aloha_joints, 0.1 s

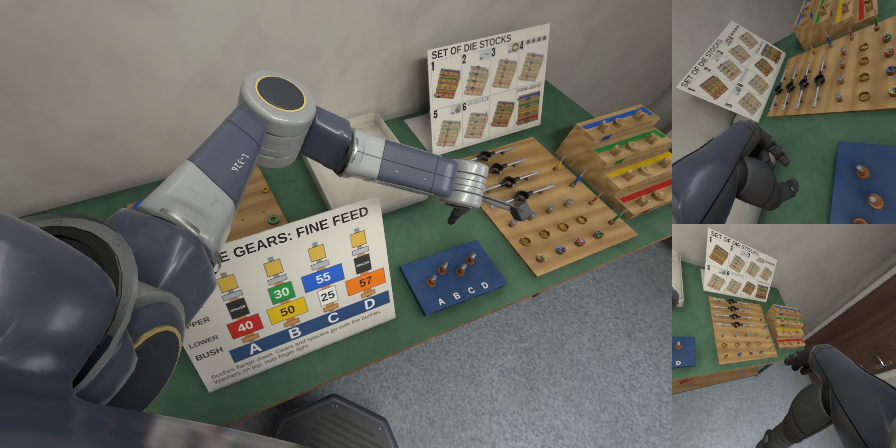R joints 78 80 -45 102 77 -100 13, 432 -401 451, 0 0 -100, 100 0 0, 96, tips 15 -12 123, 21 106 124, 4 106 125, -13 107 122, -28 104 102. L joints 2 81 -111 64 51 -52 79, 601 -43 144, 1 0 -100, -100 9 -1, 9, tips 15 -29 125, 15 -64 126, 7 -43 74, -10 -40 66, -22 -39 59. Torso joints 738. Base. Head 24 56. Camera 100 27 737, 52 23 -83, 40 -92 0
[0.035, 1.416, -1.940, 1.109, 0.888, -0.916, 1.374, 0.10, 0.015, -0.029, 0.125, 0.015, -0.064, 0.126, 0.007, -0.043, 0.074, -0.010, -0.040, 0.066, -0.022, -0.039, 0.059, 1.369, 1.398, -0.779, 1.781, 1.342, -1.753, 0.228, 1.00, 0.015, -0.012, 0.123, 0.021, 0.106, 0.124, 0.004, 0.106, 0.125, -0.013, 0.107, 0.122, -0.028, 0.104, 0.102, 0.738, 0.000, 0.000, 0.000, 0.411, 0.970]

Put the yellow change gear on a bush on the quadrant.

[0.191, 1.460, -1.939, 1.208, 0.927, -0.874, 1.263, 0.10, 0.015, -0.030, 0.125, 0.015, -0.064, 0.126, 0.006, -0.043, 0.074, -0.010, -0.041, 0.065, -0.022, -0.039, 0.059, 1.375, 1.385, -0.785, 1.788, 1.335, -1.747, 0.224, 1.00, 0.015, -0.012, 0.123, 0.021, 0.106, 0.124, 0.004, 0.106, 0.125, -0.013, 0.107, 0.122, -0.028, 0.104, 0.102, 0.742, 0.000, 0.000, 0.000, 0.411, 0.970]
